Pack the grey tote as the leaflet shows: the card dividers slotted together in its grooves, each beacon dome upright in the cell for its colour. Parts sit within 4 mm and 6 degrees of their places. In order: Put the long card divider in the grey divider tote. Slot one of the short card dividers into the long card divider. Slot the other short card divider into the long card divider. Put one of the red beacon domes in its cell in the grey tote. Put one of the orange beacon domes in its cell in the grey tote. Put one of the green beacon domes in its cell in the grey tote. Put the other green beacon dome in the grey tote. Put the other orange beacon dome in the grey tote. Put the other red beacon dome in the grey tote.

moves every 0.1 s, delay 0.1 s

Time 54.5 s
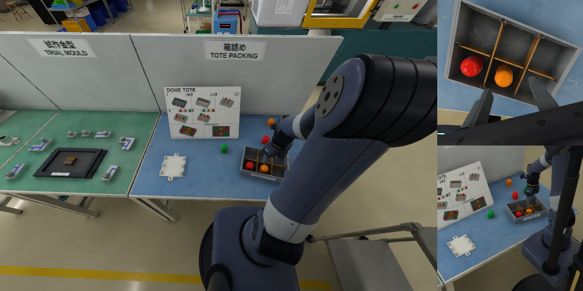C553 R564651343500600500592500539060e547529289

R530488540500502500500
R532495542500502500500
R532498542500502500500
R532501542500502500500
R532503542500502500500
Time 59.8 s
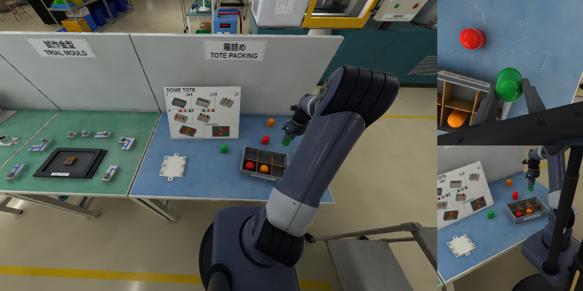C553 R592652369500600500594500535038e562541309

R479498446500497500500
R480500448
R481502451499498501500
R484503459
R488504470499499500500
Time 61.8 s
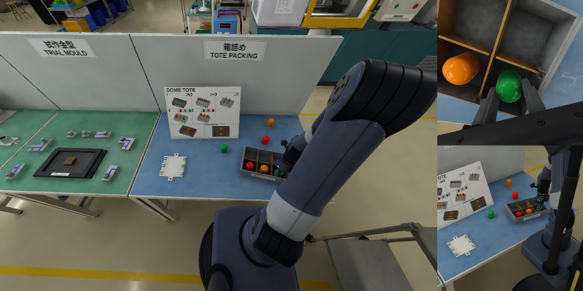C553 R578671333500600500592500540038e560535300

hold
hold
R500499499500500500510
R500499499500500500507
hold
R500500500
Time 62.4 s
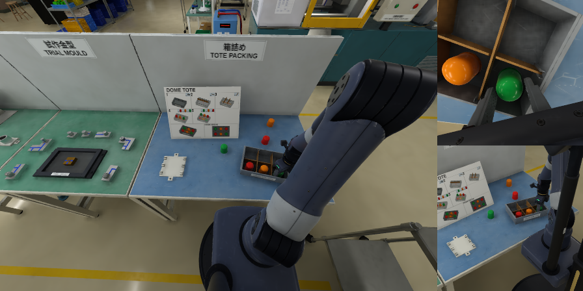C553 R578671333500600500592500540045e560536300

R500494500
R500484500
R499476500
R496475501
R488479506500500500515
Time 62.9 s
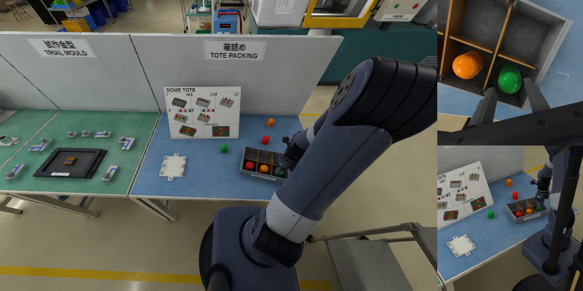C553 R578663333500600500592500540045e557533295

R475486512
R464491517500501500500
R457495520499502501500
R454497521500502501500
R453499521500502501500
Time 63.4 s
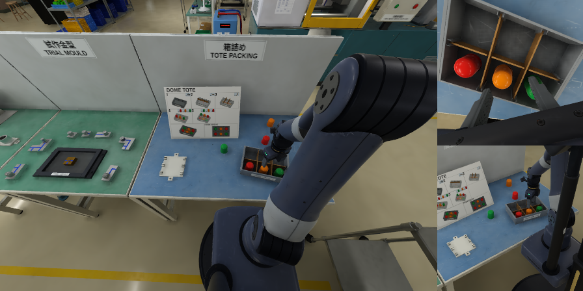C553 R561657341500600500592500538060e548530292

R452500521500502500500
R453500521500502500500
R452500521500502501500
R453501521500502501500
R453502522501502501500
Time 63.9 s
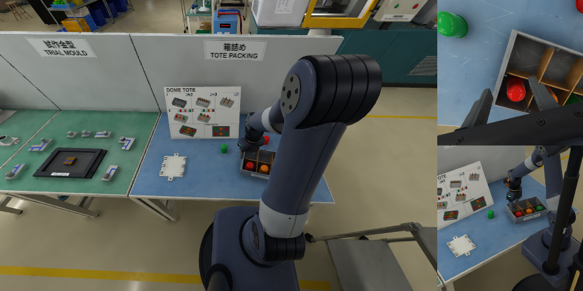C553 R535657353501600499594500535060e538532298

R454501522
R456501524500501501500
R459502527500502501500
R470503527
R486503525500501501500
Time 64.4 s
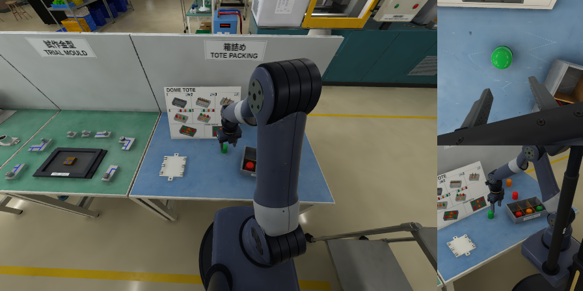C553 R511658366500600500595500532060e527538307

R497502518
R501501508
hold
hold
hold
hold
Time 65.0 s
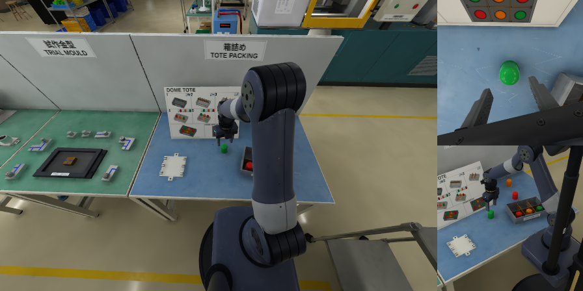C553 R509659373500600499595500532060e525542313

R501499499
R502499499
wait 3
R499509500
R497519500
R498523500
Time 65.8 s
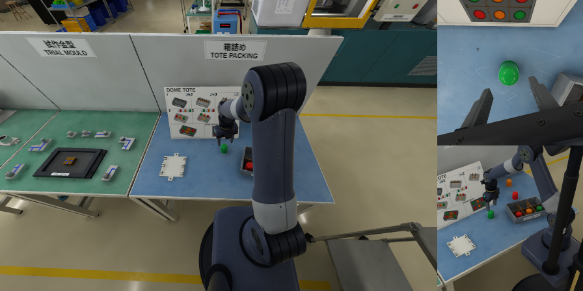C553 R509661373500600499595500532060e525542314

R500522500500500500492
R500518500
R500513499
R501506499
hold
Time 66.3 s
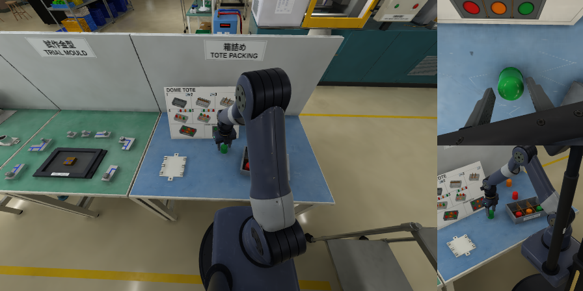C553 R509672373500600499595500532052e523548320

hold
R500499499501500500460
R500500499500500500460
R501500499500500500460
R501499499500500500460
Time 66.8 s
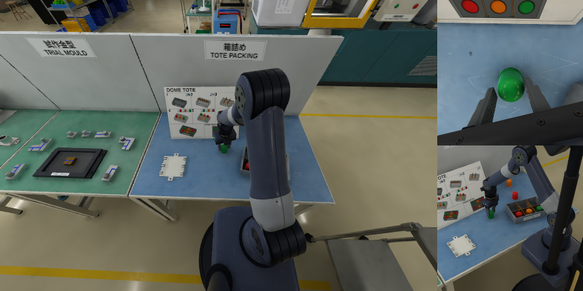C553 R509672373500600500595500532042e523548320

R501499499500500500490
R500499499500500500490
R500499499500500500490
hold
R501499500
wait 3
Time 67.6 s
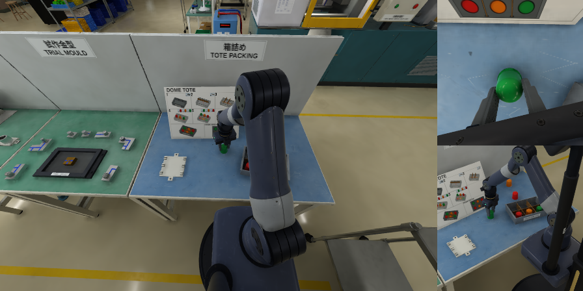C553 R509672373500600499595500532039e523548320

hold
R501489499
R502476498
R507466496500499500500
R515462494500498500500
R528466490500497500500
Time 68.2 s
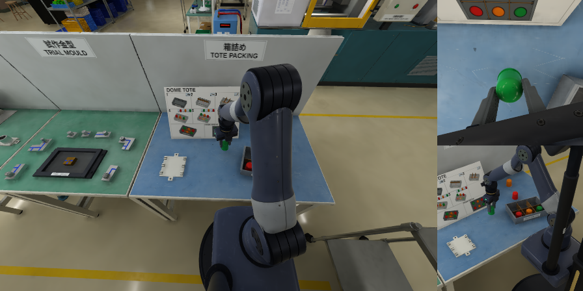C553 R511661372500600500595500533039e525543315

R538476487500497500500
R544486484500497500500
R547492484500497500500
R546497484500497500500
R543500484500497499500
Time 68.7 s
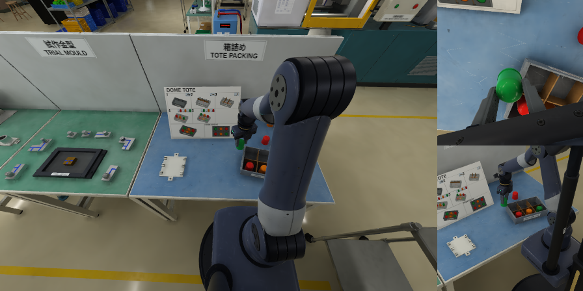C553 R532651365499600500593501538039e535535303

R535503487
R525504491500499499500
R513503495
hold
R501500500
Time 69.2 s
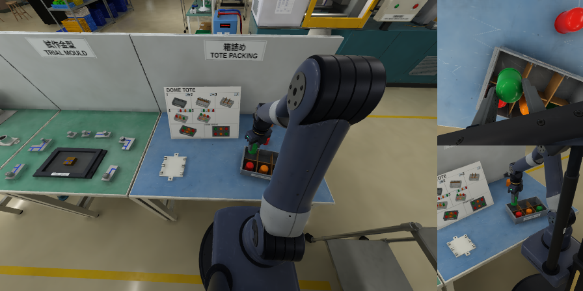C553 R546653360500600500591500540039e542533300

hold
hold
hold
R500509500
R500519501500500501500
R500526500
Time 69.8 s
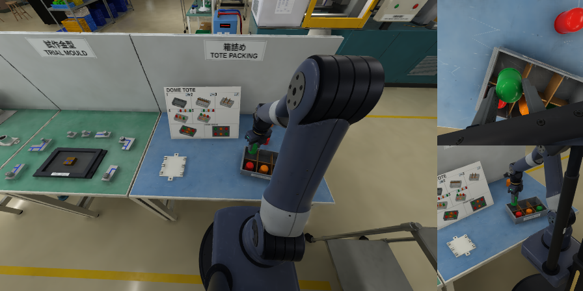C553 R546654360500600500592500540039e542534302

R501529499
R501525499
R500518500
R500512500
R500508499
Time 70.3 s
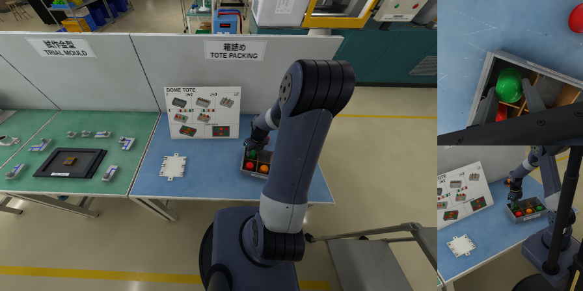C553 R546668360499600499592501540039e543540311

R501504499
hold
hold
hold
R500499499500500500510
R500499499500500500507
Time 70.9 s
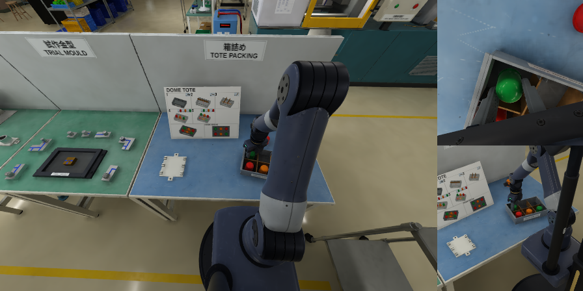C553 R546670360499600500592501540039e543541313

hold
hold
R500494500
R500483500
R502470500
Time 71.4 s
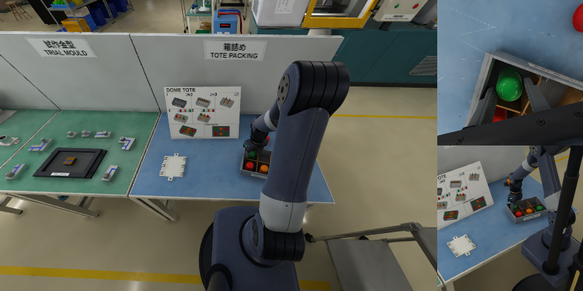C553 R546669360499600500592501540046e543540312

R506460502501500500500
R515459509501501500514
R526466518
R535475527501502500500
R537485532
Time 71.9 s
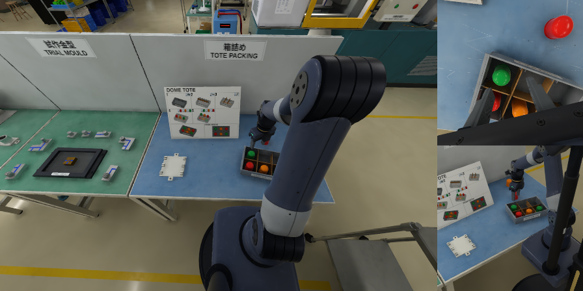C553 R552651365499600501592500540059e544534302

R537491535501502501500
R536495538
R535498540501502500500
R533500541502502500500
R531502542502502500500
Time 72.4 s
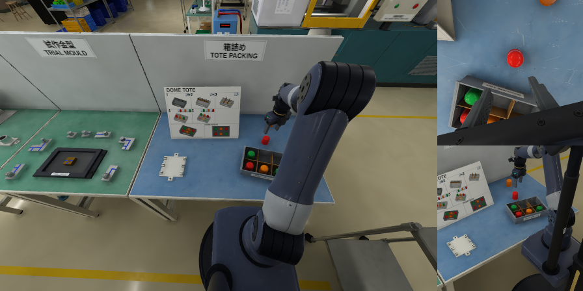C553 R572646384498600502593501536060e553542313

R530504544
R527507546502502500500
R524510546
R517514545502501500500
R509519543502501500500
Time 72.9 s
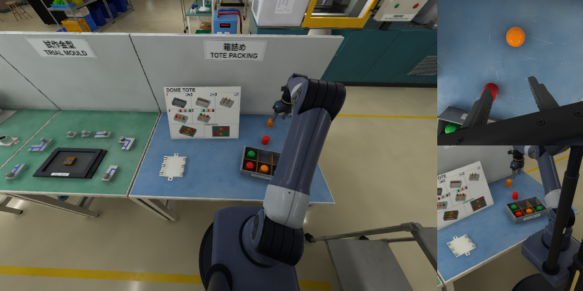C553 R588649408498600504594501533060e562561330

R501520536
R494518523501501500500
R493512512
R496505504
hold
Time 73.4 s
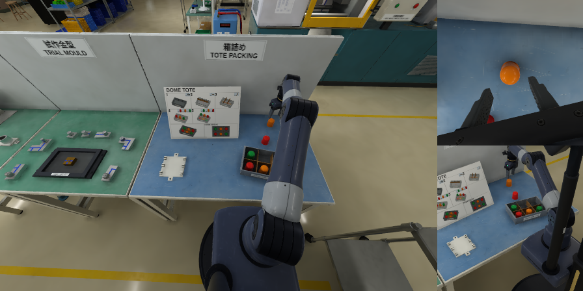C554 R588659424497600505595501532060e564581342

hold
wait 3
R499499500
hold
hold
hold
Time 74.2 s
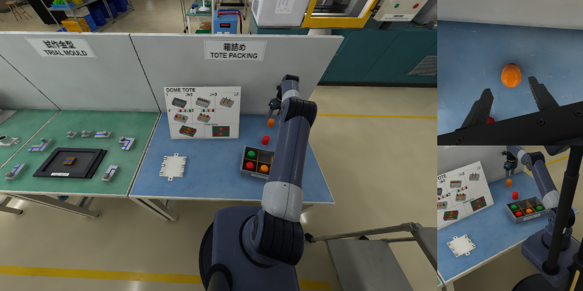C554 R588659425497600506595501532060e564582342

R501509498
R501518497
R501523498
R500522499501500500492
R499519500
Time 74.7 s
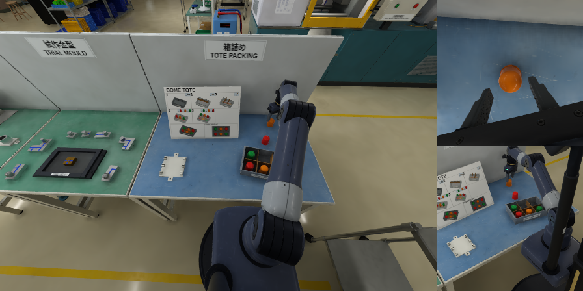C554 R588667424497600506595501532058e564584343

R500513500
R500506500
hold
hold
R500499499500500500460
R500499499500500500460
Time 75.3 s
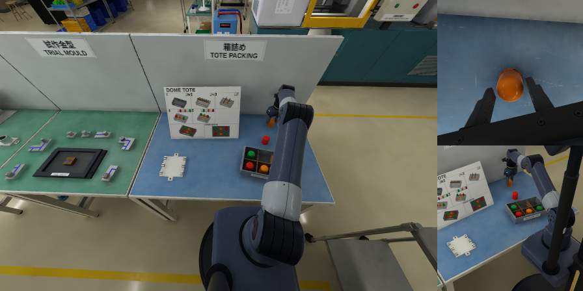C554 R588672424497600507595500532052e565587344

R500499499500500500460
R500499499500500500460
hold
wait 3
R499486499
R499472496
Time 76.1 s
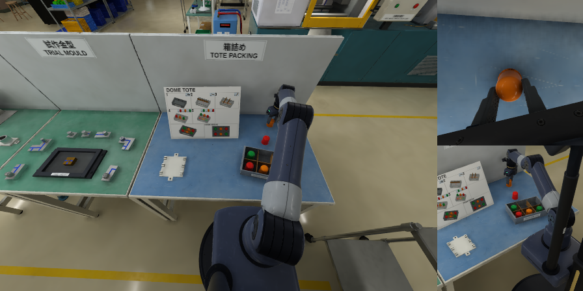C554 R588672424497600506595501532039e565587344

R495463485
R491463472500499500500
R486469460500498500500
R483479451499498500500
R482488448499498500500
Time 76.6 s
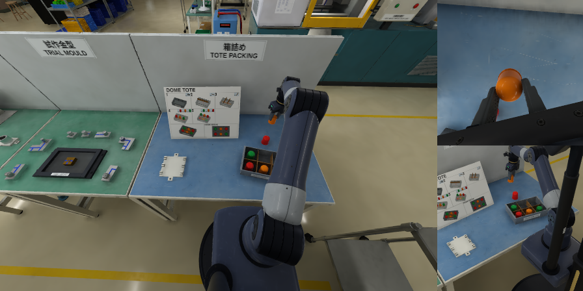C554 R584655414498600507594500533039e561566334

R482493447499498500500
R482496447499498500500
R482497446499497500500
R482498446
R481499446500498500500
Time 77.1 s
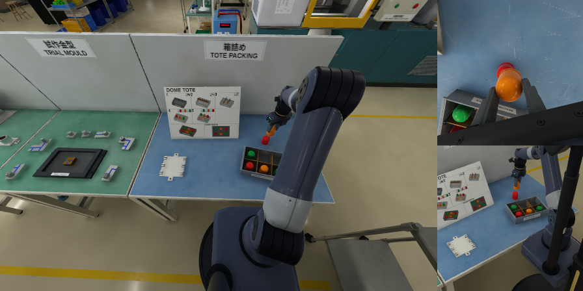C553 R574652386498600506593500537039e555544315

R482500448500498500500
R483501450499498501500
R486503459
R490504470
R495503484
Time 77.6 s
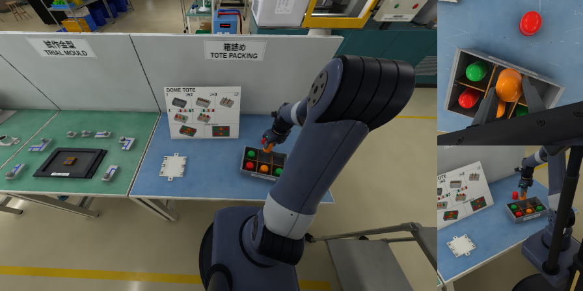C553 R565652360497600506592500540039e550533299

hold
hold
hold
hold
hold
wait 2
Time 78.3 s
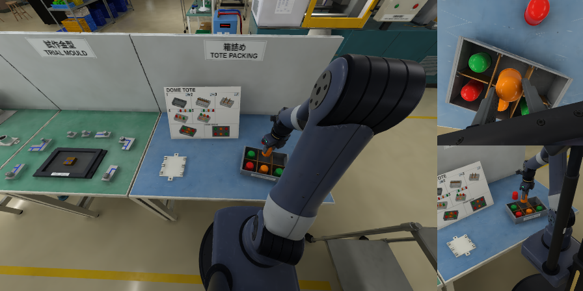C553 R564653356497600506592501540039e549532297

hold
R502509499501500499500
R503519498
R502527499
R501529499
R500525499
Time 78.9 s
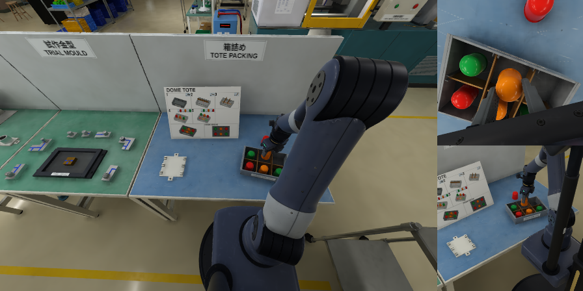C553 R564662356498600506592500540039e551535302

R500519499
R500513500
R500508500
R500504499
hold
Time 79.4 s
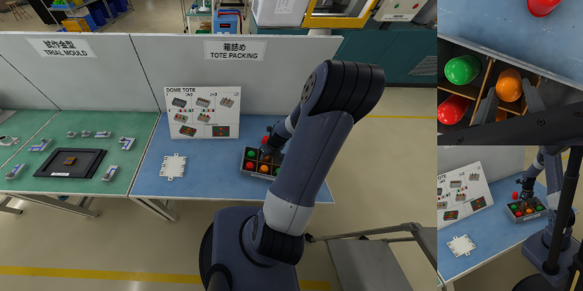C553 R564671356498600506592500540039e553539309

hold
hold
R501499500500500500510
R501499500500500500507
hold
hold
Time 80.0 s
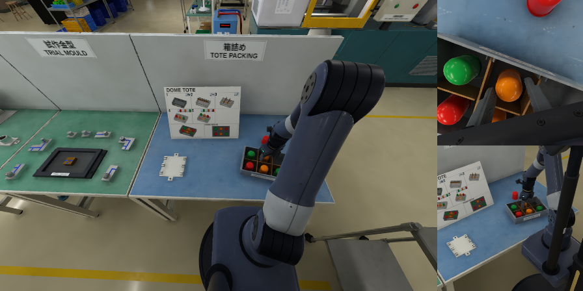C553 R564671356498600506592500540046e553539309

R500494499
R499484499
R499476500500500501500
R498473503
R496477512499501500514
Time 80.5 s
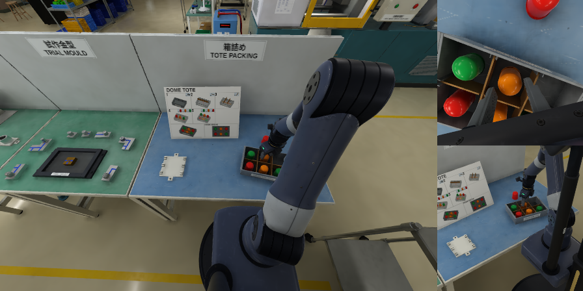C553 R564665356497600507592500540046e552536305

R492484525498502499500
R495492537498503499500
R502498545498503499500
R512501547497504499500
R519502544497504499500
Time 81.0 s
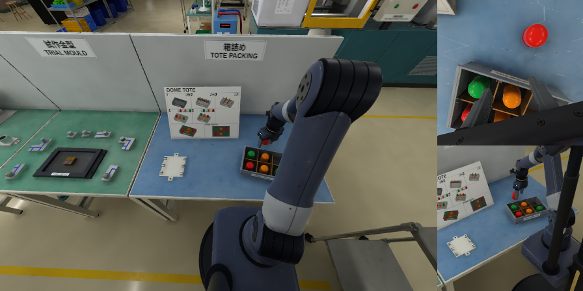C553 R563657371499600504593500536060e550539310

R522503536498503499500
R520504525499502500500
R513503515500501500500
R506501506
hold
